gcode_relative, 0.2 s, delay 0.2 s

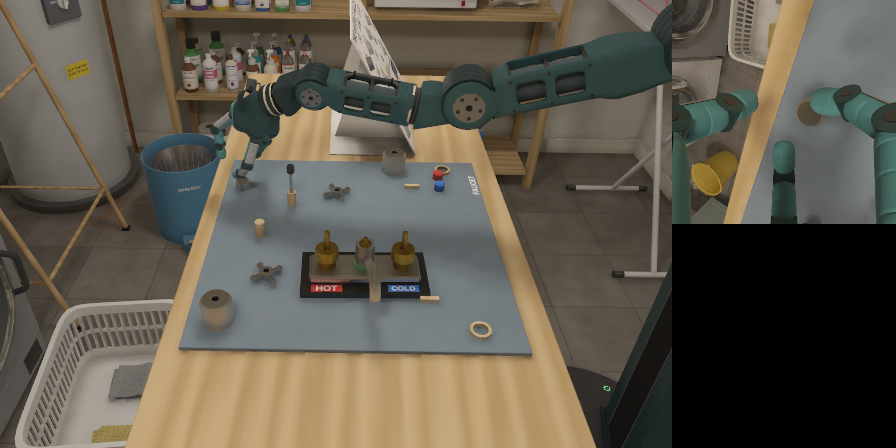R 828 55 70, 44 -1 -90, -90 1 -44, 45, tips 0 -30 152, 27 15 152, -27 15 152. Base. Camera 390 1001 680, 19 -78 -60, -97 -25 1

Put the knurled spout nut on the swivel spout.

G91 G1 X0.0 Y0.0 Z0.0 A0.0 B0.0 C0.0 S44.9
